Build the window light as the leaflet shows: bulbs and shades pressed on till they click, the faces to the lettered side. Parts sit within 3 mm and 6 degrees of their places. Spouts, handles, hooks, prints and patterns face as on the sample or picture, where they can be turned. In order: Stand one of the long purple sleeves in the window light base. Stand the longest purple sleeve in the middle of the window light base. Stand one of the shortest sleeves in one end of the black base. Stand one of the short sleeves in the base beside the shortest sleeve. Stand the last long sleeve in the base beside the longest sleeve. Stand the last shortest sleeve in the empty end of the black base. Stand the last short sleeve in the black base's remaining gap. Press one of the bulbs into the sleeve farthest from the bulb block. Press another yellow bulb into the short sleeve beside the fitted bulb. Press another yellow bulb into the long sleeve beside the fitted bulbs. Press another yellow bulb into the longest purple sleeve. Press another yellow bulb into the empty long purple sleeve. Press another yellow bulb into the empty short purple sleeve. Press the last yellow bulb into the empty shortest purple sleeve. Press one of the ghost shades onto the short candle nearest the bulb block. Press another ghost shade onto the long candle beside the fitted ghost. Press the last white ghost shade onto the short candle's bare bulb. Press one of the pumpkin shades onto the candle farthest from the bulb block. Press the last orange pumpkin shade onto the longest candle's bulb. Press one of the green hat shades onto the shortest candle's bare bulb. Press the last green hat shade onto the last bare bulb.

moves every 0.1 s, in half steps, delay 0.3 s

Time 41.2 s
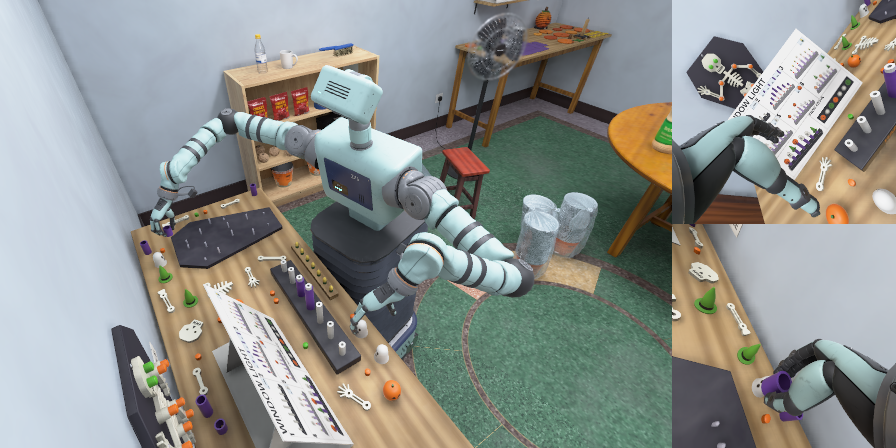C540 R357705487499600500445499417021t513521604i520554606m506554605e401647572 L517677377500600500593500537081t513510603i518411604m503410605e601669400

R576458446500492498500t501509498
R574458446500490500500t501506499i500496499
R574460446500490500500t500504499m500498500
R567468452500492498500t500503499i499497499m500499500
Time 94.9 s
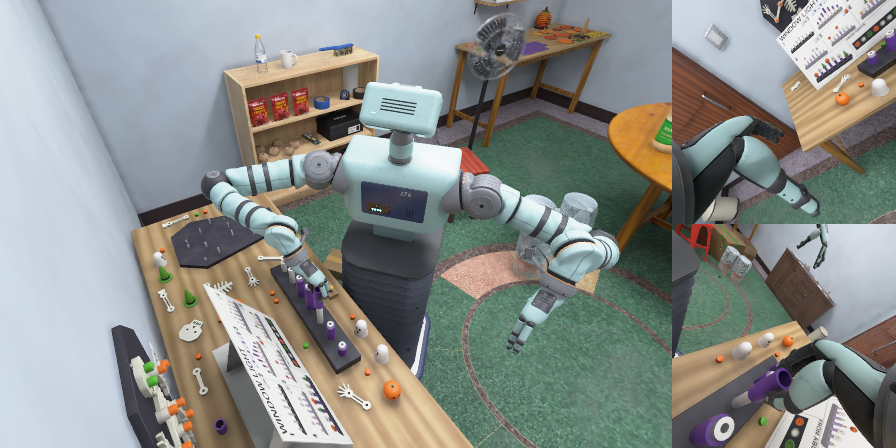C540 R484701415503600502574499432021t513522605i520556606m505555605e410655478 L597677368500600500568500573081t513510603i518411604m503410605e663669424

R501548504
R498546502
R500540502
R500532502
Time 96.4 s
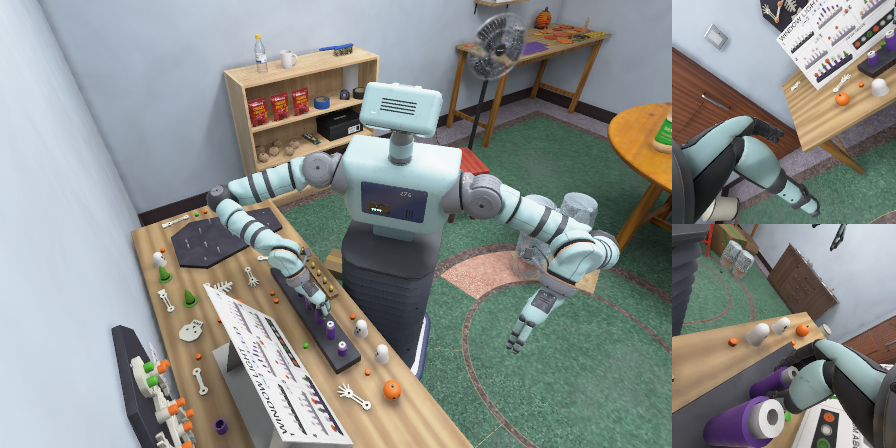C540 R483720415503600501574499432021t513522605i520557606m505555605e411666479 L597677368500600500568500573081t513510603i518411604m503410605e663669424

R501494504t500496500i500503500m500504500
R500494502t500492500i500507500m500509500
R500494502
R500486502498500502500
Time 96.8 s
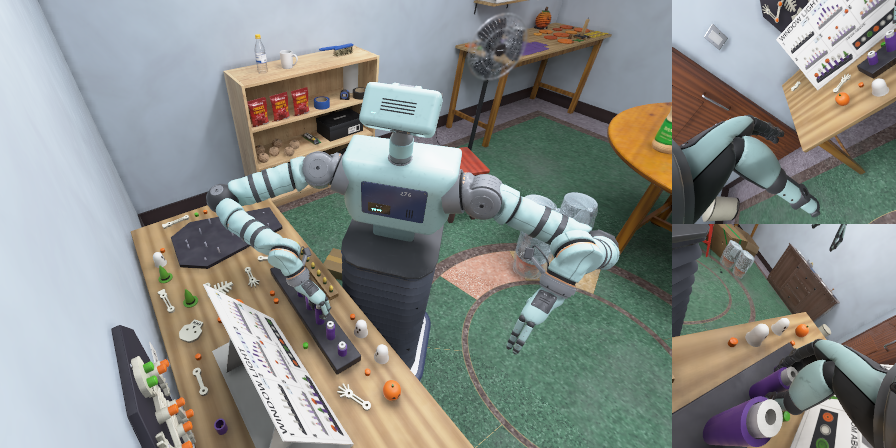C540 R483719415503600501574499432026t512520605i520559606m505557605e411666479 L597677368500600500568500573081t513510603i518411604m503410605e663669424

R500476502t500498500
R499458504499500504500
R497442509501500504500
R492432522506500497500
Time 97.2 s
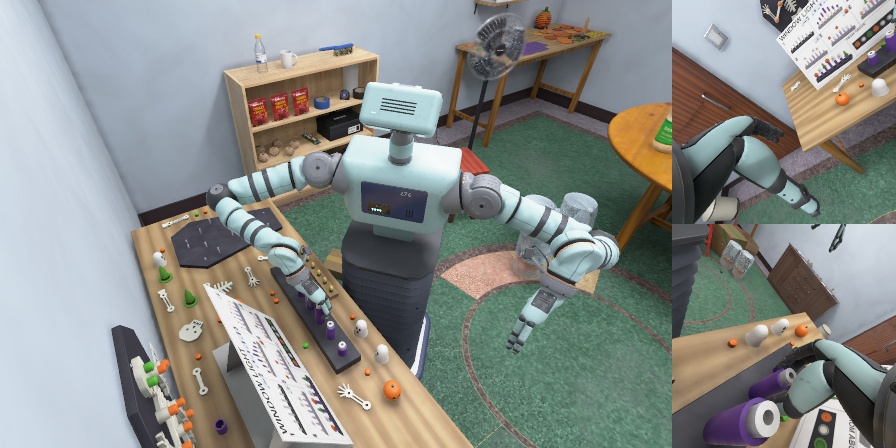C540 R483717415502600501574499432040t512513605i520565606m505565605e411664479 L597677368500600500568500573081t513510603i518411604m503410605e663669424

R482432538512500490500
R469450556517500483500
R462472572521500480500
R459492578524500477500
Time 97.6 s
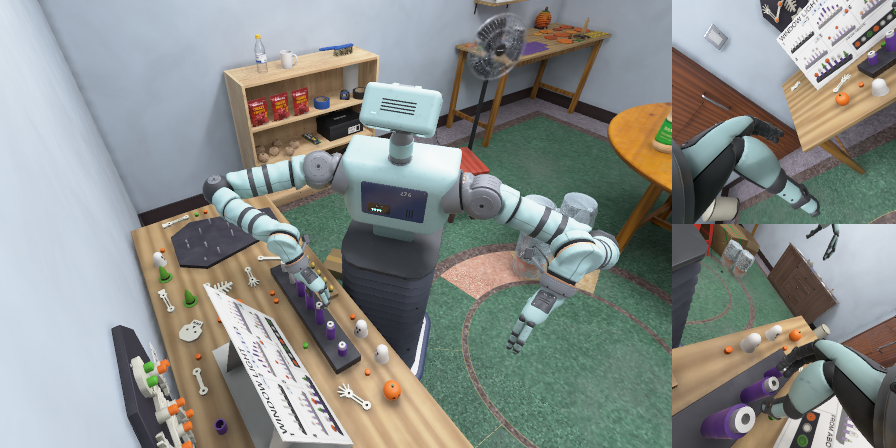C540 R482705418502600503574500432040t512513605i520565606m505565605e409653483 L597677368500600500568500573081t513510603i518411604m503410605e663669424

R461506576524500477500
R465512567521502480500
R471512556518502485500
R477510543514500489500
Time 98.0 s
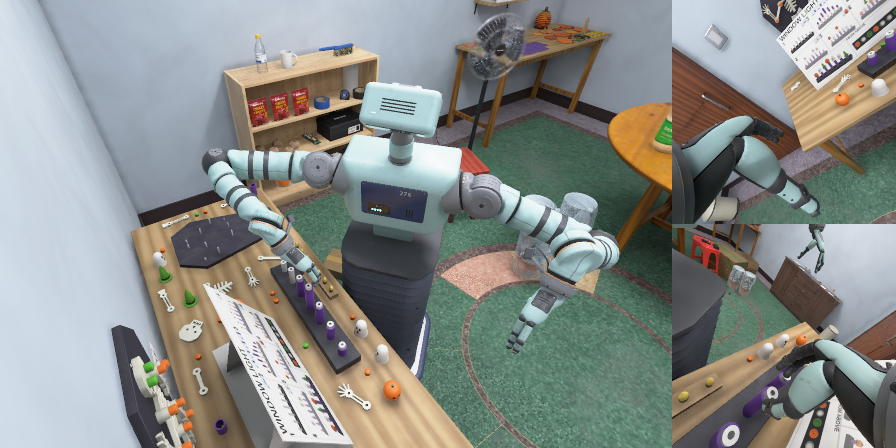C540 R474700434517597519574500432040t512512605i520565606m505566605e409641501 L597677368500600500568500573081t513510603i518411604m503410605e663669424

R483508531511498492500
R491504518
hold
hold
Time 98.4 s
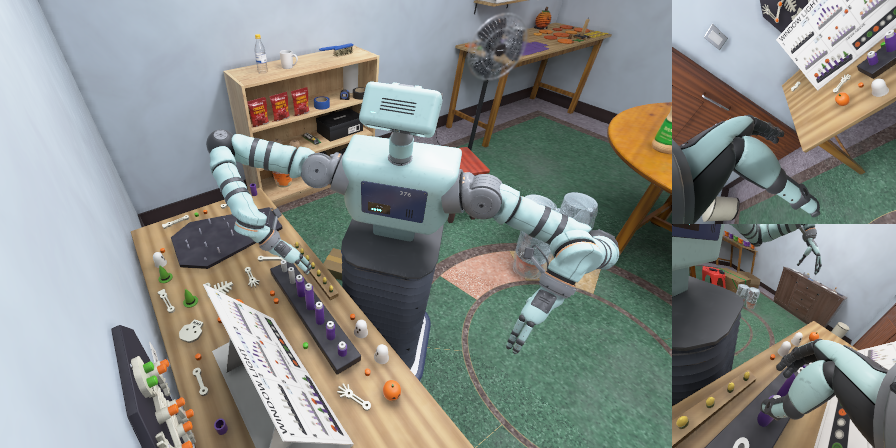C540 R469702445528591530573500432040t512512605i520565606m505566605e412635508 L597677368500600500568500573081t513510603i518411604m503410605e663669424

hold
B499499504
B496496514
B492492528
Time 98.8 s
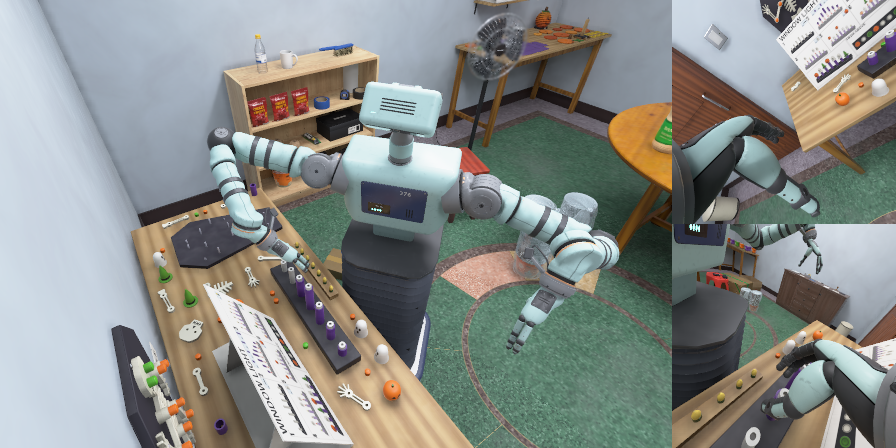C540 R468703446529591531573500432040t512512605i520565606m505566605e412635508 L597677368500600500568500573081t513510603i518411604m503410605e663669424

B487488542
B484484554
B482481563
B480480568
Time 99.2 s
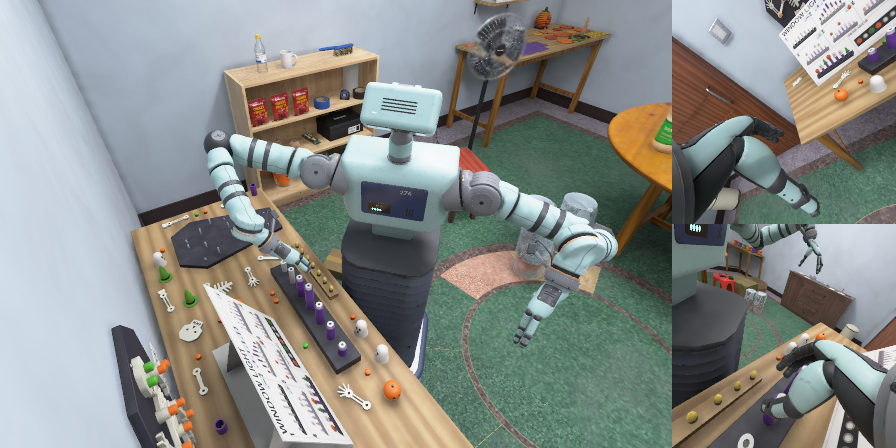C540 R471703444526591534579501438040t512512605i520565606m505566605e409635502 L605677376500600500562500578081t513510603i518411604m503410605e666669438

B480479570
B480479569
B482481565
B484484556
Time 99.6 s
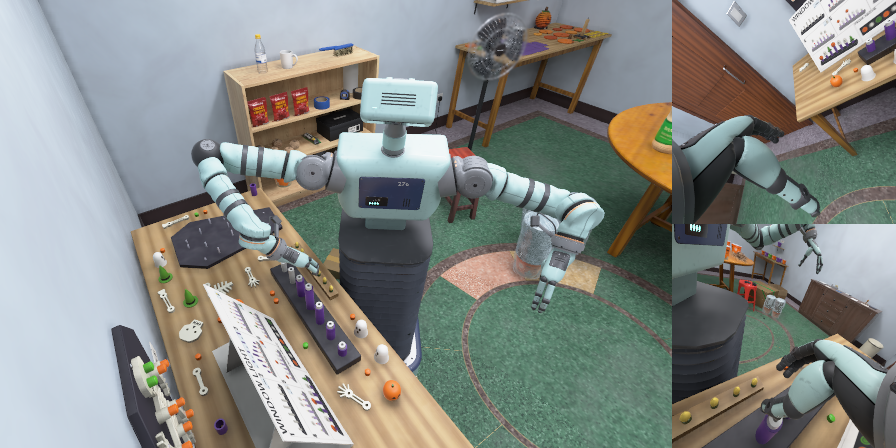C540 R476703441518591538589501455040t512512605i520565606m505566605e404635484 L621677402500600500545500589081t513510603i518411604m503410605e669669474

B487487545
B491491532
B495495517
hold
